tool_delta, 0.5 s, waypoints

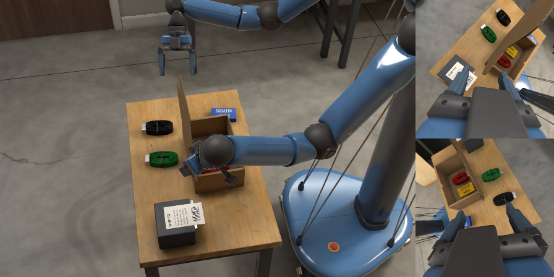R -119 1142 1318, 0 76 -65, -99 7 9, 94. L -51 1099 887, -28 82 49, 78 -11 62, 68. Base. Camera 1351, -1 75 67, 100 1 0

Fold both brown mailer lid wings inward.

R520501514515508471500 L460493524474519549500 B500500500
